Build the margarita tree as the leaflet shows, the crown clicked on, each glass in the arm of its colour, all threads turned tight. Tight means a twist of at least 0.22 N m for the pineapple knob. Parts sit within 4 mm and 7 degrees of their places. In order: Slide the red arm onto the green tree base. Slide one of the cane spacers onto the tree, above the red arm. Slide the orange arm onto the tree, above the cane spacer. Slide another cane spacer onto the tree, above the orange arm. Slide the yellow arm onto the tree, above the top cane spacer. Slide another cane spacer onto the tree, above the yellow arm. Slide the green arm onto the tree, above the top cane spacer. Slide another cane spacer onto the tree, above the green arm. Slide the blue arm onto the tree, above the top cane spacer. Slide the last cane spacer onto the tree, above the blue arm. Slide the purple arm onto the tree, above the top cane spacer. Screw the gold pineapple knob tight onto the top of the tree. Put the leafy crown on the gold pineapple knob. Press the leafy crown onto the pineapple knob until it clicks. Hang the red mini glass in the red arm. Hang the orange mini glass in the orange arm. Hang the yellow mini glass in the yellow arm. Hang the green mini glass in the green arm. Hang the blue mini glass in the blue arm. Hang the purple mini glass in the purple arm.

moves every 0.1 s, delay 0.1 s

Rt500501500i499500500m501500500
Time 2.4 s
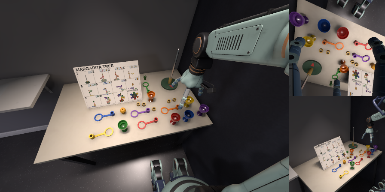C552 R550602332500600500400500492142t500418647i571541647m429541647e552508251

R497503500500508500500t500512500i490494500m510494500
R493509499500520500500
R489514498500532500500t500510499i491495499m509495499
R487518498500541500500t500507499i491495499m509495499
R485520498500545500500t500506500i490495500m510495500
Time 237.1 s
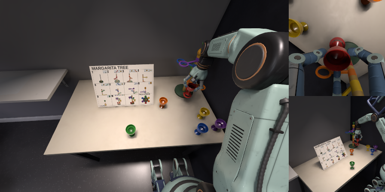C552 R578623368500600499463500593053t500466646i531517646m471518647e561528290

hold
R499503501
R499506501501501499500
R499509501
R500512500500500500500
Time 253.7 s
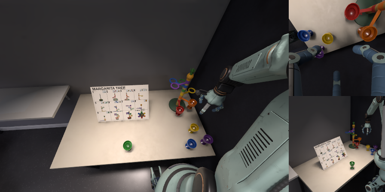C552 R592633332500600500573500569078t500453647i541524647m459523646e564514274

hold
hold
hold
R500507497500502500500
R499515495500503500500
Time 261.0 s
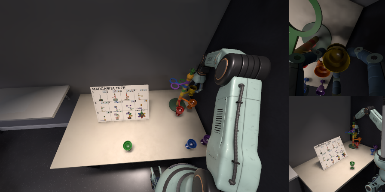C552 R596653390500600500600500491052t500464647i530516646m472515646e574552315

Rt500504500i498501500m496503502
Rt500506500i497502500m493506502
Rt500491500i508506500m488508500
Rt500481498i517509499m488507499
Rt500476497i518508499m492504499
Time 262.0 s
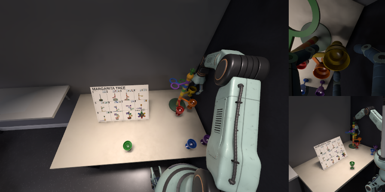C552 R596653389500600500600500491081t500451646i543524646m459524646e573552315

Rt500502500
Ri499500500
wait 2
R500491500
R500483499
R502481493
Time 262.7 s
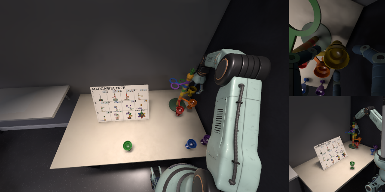C552 R596650389500600500600500491078t500453646i541524646m459524646e573550314

R504485486
R505490474500499500500
R505496463
R502500455500498500500
R499504452
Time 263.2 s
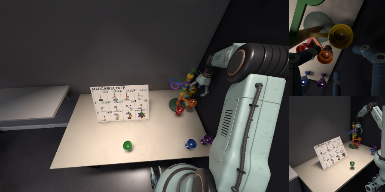C552 R599646374500600501600500492078t500453646i541524646m459524646e573537304

R493507452499498500500
R488508453499497500500
R481509456499497500500
R475510458499497500500
R467511459499496501500
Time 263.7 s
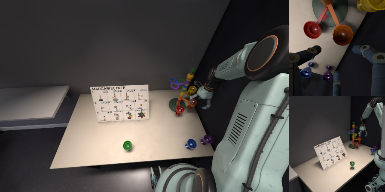C552 R591650349501600501600499497078t500453646i541524646m459524646e568525292

R461511459500496501500
R456511460500496500500
R453510464499496500500
R450510468499496500500
R448510470499497501500
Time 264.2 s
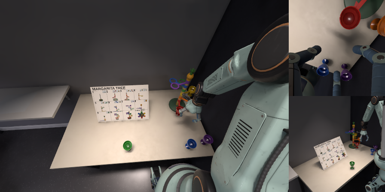C552 R567656328501600501600499505078t500453646i541524646m459524646e558519284

R447509472500497501500
R446508474500497501500
R445508475499496501500
R444508476499497501500
R444508478500497501500
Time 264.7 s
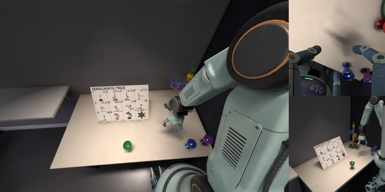C552 R538661313501600500599499511078t500453646i541524646m459524646e545517282

R443507478500497501500
R443507479499497501500
R443507479499497501500
R441508479500498501500
R442507480500498501500
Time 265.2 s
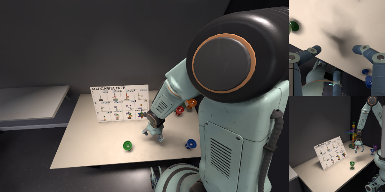C552 R508664301501600500599499516078t500453646i541524646m459524646e528520280

R442507481500498501500
R443507481500498501500
R445507481
R450506484499499501500
R461505488
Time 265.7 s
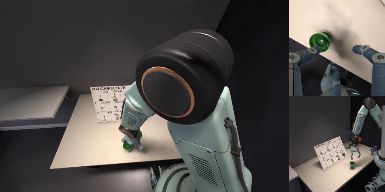C552 R479668290501600500598499520078t500453646i541524646m459524646e510525275

R474503492
R487501496
hold
hold
hold
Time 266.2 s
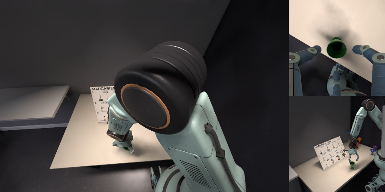C552 R472669287500600500598500520078t500453646i541524646m459524646e506527274

R499508501500499500500
R499515501
R499520500
R500521500
R500520500
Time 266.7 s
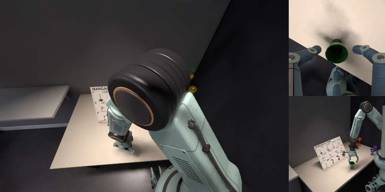C552 R472676287501600500598500521078t500453646i541524646m459524646e501532277

R500518500
R500510500
R500503500
hold
R500500500
Rt500511500i492495500m508495500
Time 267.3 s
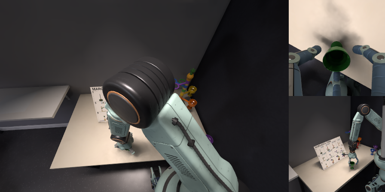C552 R472681287500600500598500521078t500453646i541524646m459524646e498536279

Rt500513500i488493500m511493500
Ri490494500
hold
hold
Rt500502500i497499500m504499500
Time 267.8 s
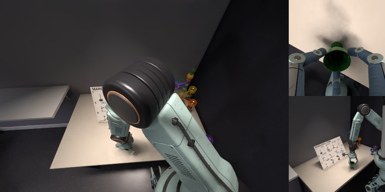C552 R472681287500600500598500521054t500466647i531518647m469518647e498536279

Rt500503500i496498500m506498501
Ri494497499m507498500
Rt500503500m508497500
Rt500504499i493497498m508497498
Ri492497498
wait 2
R500491500
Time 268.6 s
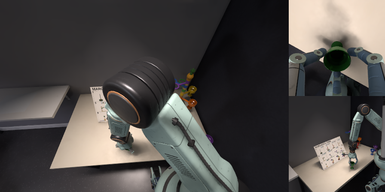C552 R472681287500600500598500521053t500466647i530517647m471518647e498536279

R500481501
R504471506
R510464513
R517462524500501500500
R523463534
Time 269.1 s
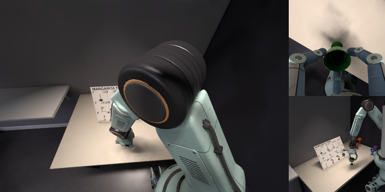C552 R476665294500600500598500520053t500466647i530517647m471518647e511525276

R526466539
R528468542
R529470543500501500500
R529471543
R529472543
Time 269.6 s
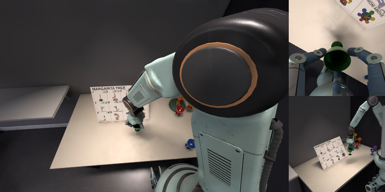C552 R492646318499600499598501519053t500466647i530517647m471518647e528518276

R530473544
R530474544
R530474544500501499500
R530474544
R530475544501501499500
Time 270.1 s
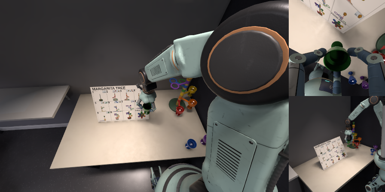C552 R506633340499600499598501518053t500466647i530517647m471518647e537517279

R531475544
R531476544
R531476544
R532477544
R533478544500501500500
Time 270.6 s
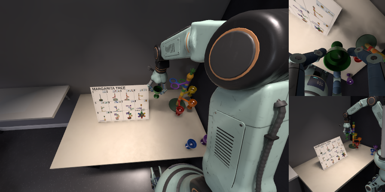C552 R523620364499600500598501518053t500466647i530517647m471518647e542521287

R535479544
R536481543
R537484542501501499500
R540487541
R542491540
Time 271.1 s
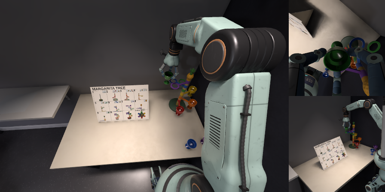C552 R545610390499600500599501516053t500466647i530517647m471518647e549533302

R544498535
R543504529501501500500
R541511522
R538518516
R535524511
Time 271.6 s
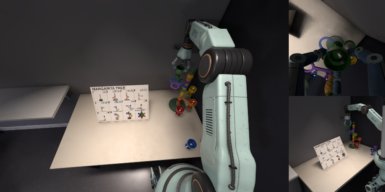C552 R565614402499600500599501515053t500466647i530517647m471518647e559549316

R530525506
R523523502
R515518500
R507510500
hold
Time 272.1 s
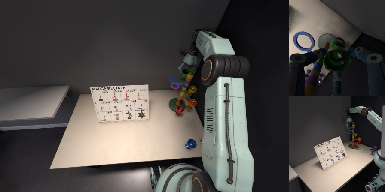C552 R576624404499600500599501515053t500466647i530517647m471518647e564554318

R500500500
hold
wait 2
R500502500499501499500
R500505499
R500508499
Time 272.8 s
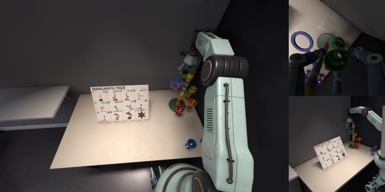C552 R576625404500600500599500514053t500466647i530517647m471518647e564555318

R500509500
R500511500
R500514500
R500517500
R500520500
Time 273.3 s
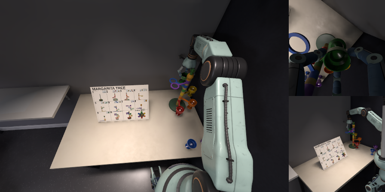C552 R576632404500600499599500514053t500466647i530517647m471518647e564556319

R500521500
R500520500
R500517500
R500513500
R501507500
